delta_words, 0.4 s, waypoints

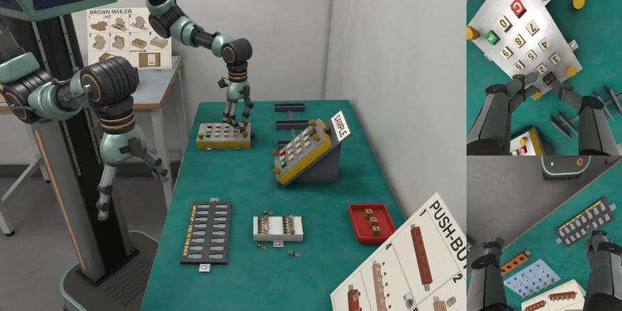R -219 477 628, 0 100 0, 61 0 80, 126, tips 0 -75 146, 12 74 147, -12 74 147. L -4 609 1168, 0 100 0, 70 0 72, 22, tips 0 20 145, 12 -19 146, -12 -19 147. Base. Camera 679, -2 54 84, 100 4 0

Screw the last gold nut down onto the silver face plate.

R right 0 tipaway 0 L left 23 down 1 away 47 ccw 49 open 1t500500500i500500500m500500500 B500500500
